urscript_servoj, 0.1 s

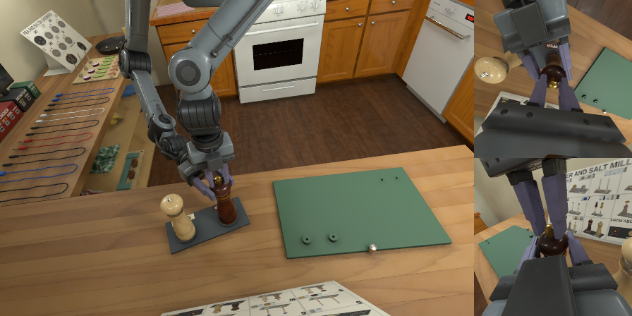R joints 24 15 -57 71 -9 16 25, 532 110 156, 48 87 -9, 87 -49 0, 55. L joints 101 11 -134 83 -49 16 -162, 532 109 193, 0 0 -100, -56 83 0, 27. Torso joints 699. Base. Camera 898 328 686, -64 -28 -71, -29 95 -11
servoj([0.4138, 0.2609, -0.9936, 1.2420, -0.1638, 0.2830, 0.4311]) # right
rq_move(106) # right
servoj([1.7654, 0.1833, -2.3401, 1.4454, -0.8611, 0.2748, -2.8336]) # left
rq_move(183) # left
set_torso([0.699])
set_base([0.000, 0.000, 0.0000])

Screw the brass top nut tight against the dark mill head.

servoj([0.4141, 0.2608, -0.9937, 1.2421, -0.1646, 0.2811, 0.4317]) # right
rq_move(134) # right
servoj([1.7530, 0.1934, -2.3162, 1.4409, -0.8846, 0.2633, -2.7429]) # left
